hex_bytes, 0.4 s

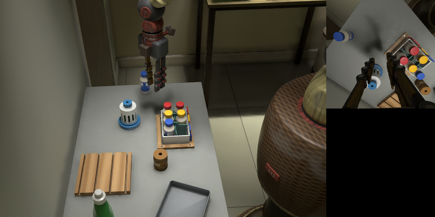R -44 771 1012, 0 100 0, 74 0 -67, 31. Base. Camera 914, -1 66 75, 100 2 0

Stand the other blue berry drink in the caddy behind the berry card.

A2043A838800800800AF8800800800
